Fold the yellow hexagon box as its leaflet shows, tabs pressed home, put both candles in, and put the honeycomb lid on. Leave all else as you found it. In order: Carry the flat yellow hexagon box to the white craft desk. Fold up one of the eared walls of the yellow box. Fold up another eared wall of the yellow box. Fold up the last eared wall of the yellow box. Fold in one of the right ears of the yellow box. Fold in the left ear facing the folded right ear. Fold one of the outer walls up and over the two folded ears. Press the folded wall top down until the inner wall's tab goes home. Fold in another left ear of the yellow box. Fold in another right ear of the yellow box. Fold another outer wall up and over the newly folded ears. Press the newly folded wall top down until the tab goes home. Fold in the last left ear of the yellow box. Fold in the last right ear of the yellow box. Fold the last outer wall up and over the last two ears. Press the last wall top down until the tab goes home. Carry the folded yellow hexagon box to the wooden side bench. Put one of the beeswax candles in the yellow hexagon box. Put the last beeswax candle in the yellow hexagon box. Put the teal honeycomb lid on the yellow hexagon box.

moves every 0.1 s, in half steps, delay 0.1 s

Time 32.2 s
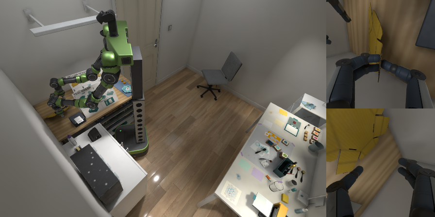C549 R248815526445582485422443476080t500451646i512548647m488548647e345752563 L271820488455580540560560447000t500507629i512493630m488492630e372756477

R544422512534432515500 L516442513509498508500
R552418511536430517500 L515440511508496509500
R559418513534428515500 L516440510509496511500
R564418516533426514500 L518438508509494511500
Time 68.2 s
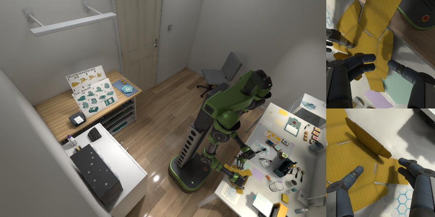C549 R722873353553584485503481402079t500452645i512548647m488548647e622793381 L730873391491589456517545588024t500523631i512482630m488482631e690791471

L494476471t500493498
L494480468t500495498
L494484468
L493488467t500499500
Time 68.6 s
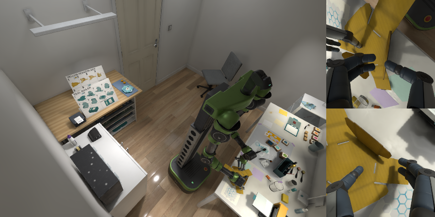C549 R722873353553584485503480402079t500451645i512548647m488548647e622793381 L729869387491589456517545587017t500516628i512482630m488482631e691792470

L493492467t500501501
L493498467
L494502468497500500500t500502501
L495510473493500501500
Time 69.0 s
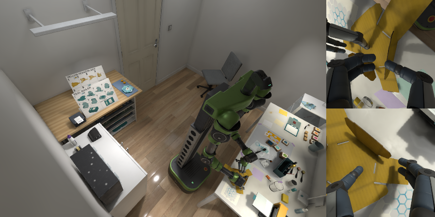C549 R722873353553584485503481402080t500451645i512548647m488548647e622793381 L728868381491589455518546587018t500517629i512482630m488482631e694792467

L496514477487500503500
L497518484484500503500t500501501
L498520491484500503500t500502501
L498522494484500503500
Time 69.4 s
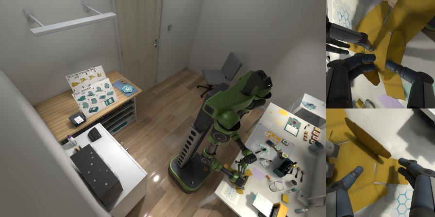C549 R722873353553584485503481402080t500451645i512548647m488548647e622793381 L727870376490585449517552584019t500518629i512482630m488482631e694792465

L499520496487500503500
L499518496489500502500t500501500
L499514498491500502500
Rt500497501
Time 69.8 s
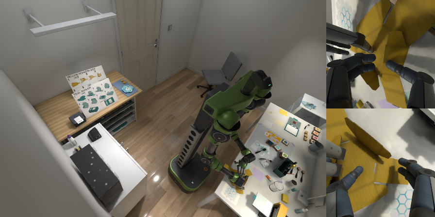C549 R722873353553584485503481402080t500451645i512548647m488548647e622793381 L727874375489581442516559579020t500519629i512482630m488482631e694792467

hold
L498504501497500500500
Lt500503502
L500502503
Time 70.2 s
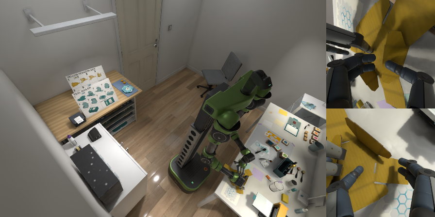C549 R722873353553584485503481402079t500451646i512548647m488548647e622793381 L727874375488580441516560578018t500517628i512482630m488482631e693792467

Rt500496500 L500502503498500501500t500504502
hold
Lt500505503
Rt500496500
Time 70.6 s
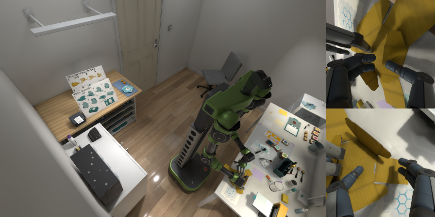C549 R722873353553584485503481402079t500451646i512548647m488548647e622793381 L727874376488579440516561578019t500518628i512482630m488482631e693792468

hold
Lt500505503
hold
L500504503498500501500t500506503
hold
L500504506
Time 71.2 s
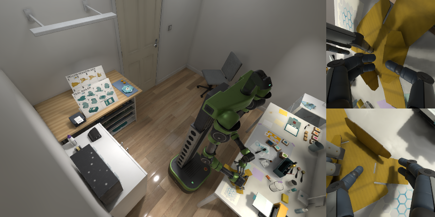C549 R722873353553584485503481402079t500451646i512548647m488548647e622793381 L727874376488579440516561577019t500518629i512482630m488482631e693792468

L500504506497500500500
hold
Lt500506503
L500504503498500501500
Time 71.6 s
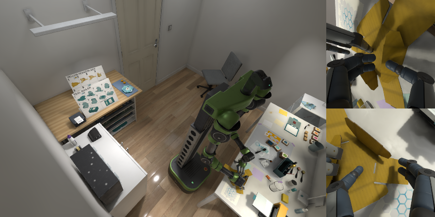C549 R722873353553584485503481402079t500451646i512548647m488548647e622793381 L727874376488578439515563576020t500519629i512482630m488482631e692792468

L501504504498500501500
L501506504498500501500
L500506506497500500500
hold
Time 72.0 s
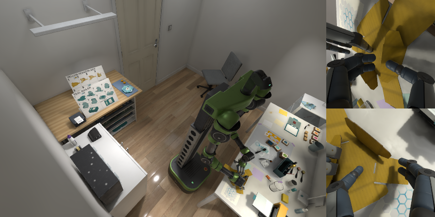C549 R722873353553584485503481402079t500451646i512548647m488548647e622793381 L728874376488577438515563576020t500519629i512482630m488482631e692792469

L500504506497500500500t500506504
L501504504498500501500
L500506506498500501500
L498506504498500501500t500506503
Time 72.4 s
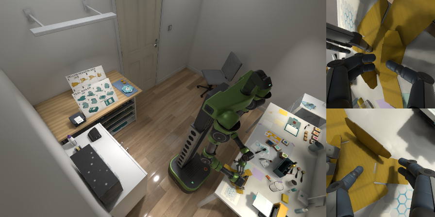C549 R722873353553584485503481402079t500451646i512548647m488548647e622793381 L728874377488576436515565575020t500519630i512482630m488482631e691792470

L498506504498500501500
L500506506497500503500
hold
L500506506497500500500
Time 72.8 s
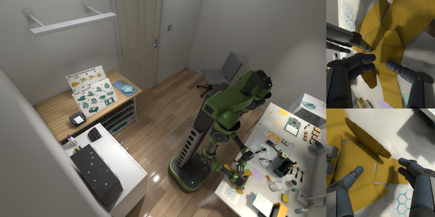C549 R722873353553584485503481402079t500451646i512548647m488548647e622793381 L728874377487575436515566574020t500519630i512482630m488482631e691792470

Rt500496500 L500500503t500506502
L500484503
L500466506t500506502
L502454514
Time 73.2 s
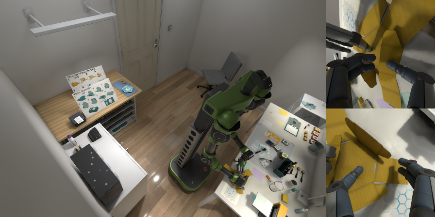C549 R722873353553584485503481402079t500451646i512548647m488548647e622793381 L728873378487575435515567573023t500522631i512482630m488482631e690792471

L504454526t500501500
L506460529t500496499
L507468526498500501500t500495498
L503482516t500495498
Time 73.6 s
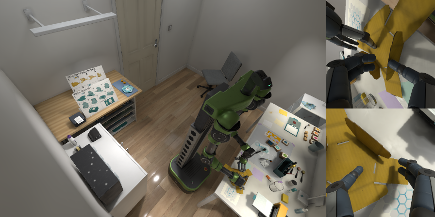C549 R722873353553584485503481402080t500451646i512548647m488548647e622793381 L728866381488575435515567573025t500524632i512482630m488482631e687791475

hold
Rt500496500
hold
hold
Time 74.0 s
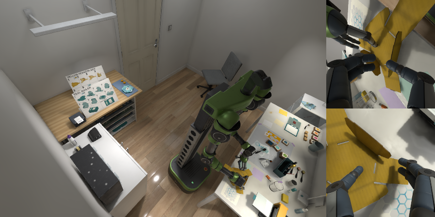C549 R722873353553584485503481402080t500451645i512548647m488548647e622793381 L729863383487574434515567573020t500520630i512482630m488482631e685790476

hold
hold
hold
L501502502
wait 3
R497500503t500504498i500495498m500495498 L500482500500496500500t500505500i500494501m500494500
R497492503t500512489i500489489m500489489 L500466500500490503500t500514500i500486501m500486500
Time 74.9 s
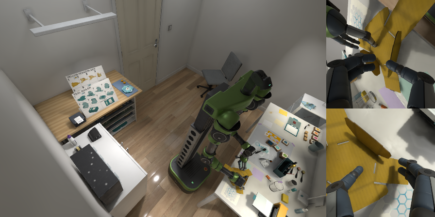C549 R722873353553584485503481402080t500451645i512548647m488548647e622793381 L729864383487574434515567573020t500519630i512482630m488482631e685790476

R497478503t500513488i500488487m500488487 L500452503500478506500t500521511i500478512m500478511
R500462503t500514487i500488487m500488487 L500450503499466508500t500521515i500477515m500477515
R497448503t500512492i500489492m500489492 L500450503498452513500
R497436503497498500500t500511496i500490496m500490496 L501456502497442515500t500509506i500491506m500491506
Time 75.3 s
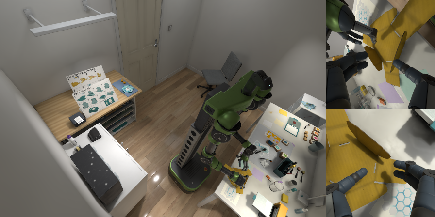C549 R722870353552584484502479402051t500465634i512533634m488533634e620793382 L730857383493574433504567574062t500540639i512461641m488461641e684790478

R493440504492488499500t500509499i500490499m500490499 L503462500500434518500t500505502
R487454506483474499500i500495500m500495500 L506468500501426520500
R481472508475460498500t500505500i500495500m500495500 L506472500504420523500
R479486510470452496500t500502499i500499500m500499500 L506476500504416526500
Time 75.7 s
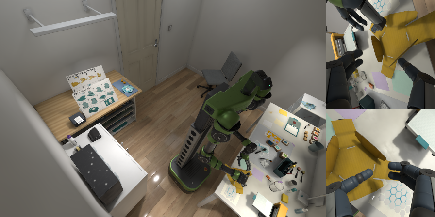C549 R721860354554583483509475404028t500477630i512522631m488522631e617793384 L731850383512574434469566568080t500549645i512452647m488452647e683789481

R476496512469448498500t500505498i500496499m500496499 L506480500508414528500
R475502511469446498500t500502499i500499499m500499499 L506482498509414529500
R475504511469444500500t500505498i500496499m500496499 L507486496512414529500
R475506511469444500500t500501500i500499500m500499500 L509488498513416531500
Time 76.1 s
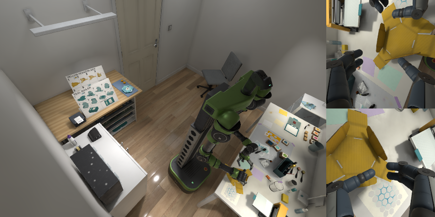C549 R718858355560579486536457417021t500481628i512519630m488519630e614793385 L732846383531580448429555543080t500549645i512452647m488452647e685789480

R476508512470444502500t500504498i500497499m500497499 L509492498516416534500
R475510511471444503500t500498502i500500501m500500501 L510494499519416534500
R475510511474444507500 L511498498521418534500
R475512511475444508500i500501501m500501501 L511500498523418536500
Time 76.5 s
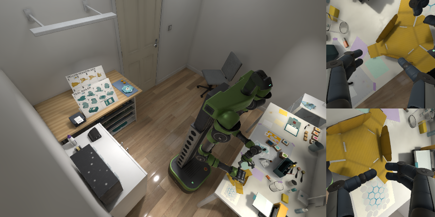C549 R714860357563577493561444444016t500484628i512517630m488517630e611793386 L734845383534590473407536503080t500549645i512452647m488452647e690791473

R476514512475442508500 L511504498524420537500
R476516512477442510500 L513506500525420539500
R476520512478442511500 L514510498530422541500
R476522512479444513500 L514514498531424542500
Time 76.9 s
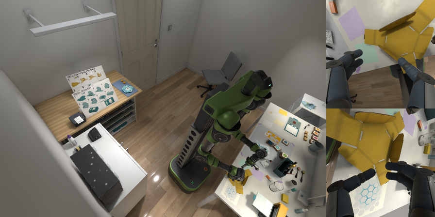C549 R709862359560580503578442478020t500481630i512518630m488518630e611793386 L736845383519598501410518461080t500549645i512452647m488452647e695793462

R478526511480448514500 L514520498534426542500
R481528511483452514500 L516526500534430542500
R484532509485460513500 L514534501531436539500
R487534509489468512500 L513540500528444536500
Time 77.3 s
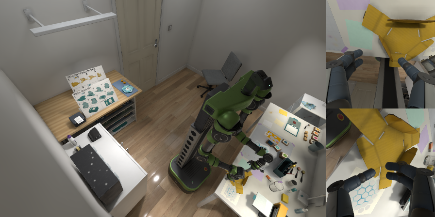C549 R705867361551585512584448512020t500481630i512518630m488518630e612793385 L738849384487596523433508426080t500549645i512452647m488452647e703793451

R490532506494478508500 L508550501523456527500
R493528504495486504500 L507554502517470520500
R496518501 L503542503509484511500
hold
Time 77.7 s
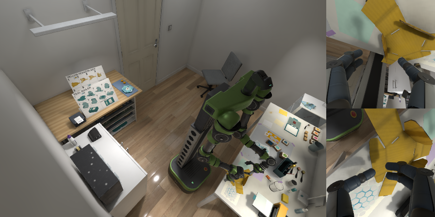C549 R703873363544589515584454528020t500481630i512518630m488518630e614793385 L740857384461587529456510411080t500549645i512452647m488452647e711791444

L498506501500498500500
hold
L498498501
L498498501500500500500
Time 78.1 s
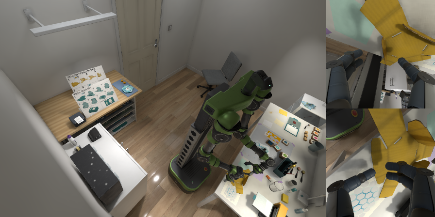C549 R703874363544589515584454529020t500481630i512518630m488518630e614793385 L740860384458586529458511410080t500549645i512452647m488452647e712791444

hold
L497506500
R498498501500502503500 L497516500
R500504500 L497530500
R501514502 L498542501
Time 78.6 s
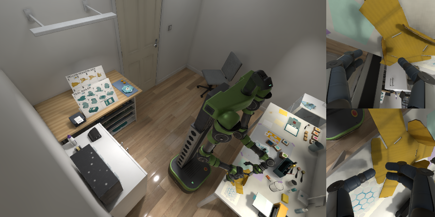C549 R703874363544589515584454529020t500481630i512518630m488518630e614793385 L740861384458586530458511410080t500549645i512452647m488452647e712791443

R501522502 L500546500
R501524502 L500546500
R501518502 L498540501
L498532501
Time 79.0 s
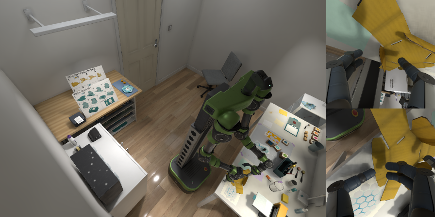C549 R704877363543589514585455528020t500481630i512518630m488518630e616793384 L740869384458586530458511410080t500549645i512452647m488452647e714790441

L498526501
L498520501
L498516501
Rt500498501
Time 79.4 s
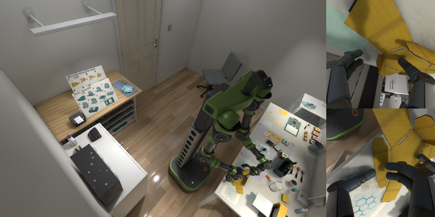C549 R704878363543589514585455528019t500482629i512518630m488518630e617793384 L740874384458586530458511410080t500549645i512452647m488452647e715790440

hold
hold
R501500502 Lt500502501
R503500503t500497502
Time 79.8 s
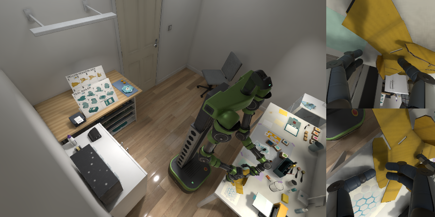C549 R704878363543589514585455529019t500482629i512518630m488518630e617793384 L740875383458586528458509410079t500548645i512452647m488452647e716789439

R507500505
R511500507
R512500505 Lt500503501
R510500505 Lt500503500
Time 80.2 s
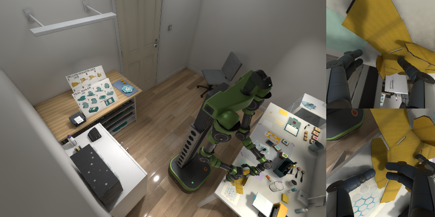C549 R705878363543589514585455528020t500481629i512518630m488518630e618793384 L740875383457586528458509410079t500548646i512452647m488452647e716789439

R508498503 Lt500504500
R505496503
R505492503
R505488503t500502501
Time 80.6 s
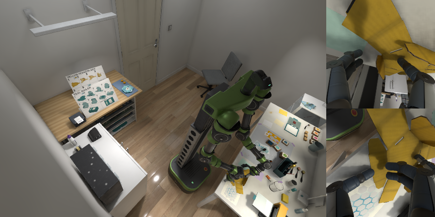C549 R705877363542589514585455528022t500478630i512518630m488518630e618793383 L740875383458586528458509410079t500548646i512452647m488452647e716789439

R507482502t500503500 Lt500505500
R508476503t500504499
R512474505t500505498
R516472507t500506497
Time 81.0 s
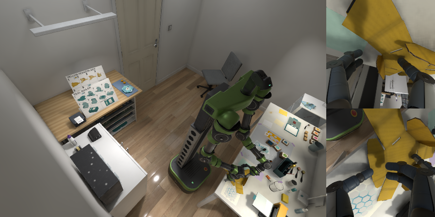C549 R706875364542589514585455528024t500476632i512518630m488518630e618793384 L740875383457586528458509410079t500548646i512452647m488452647e716789439

R522474507t500507497 Lt500506500
R526474509t500507497
R532478510t500507497
R533482511
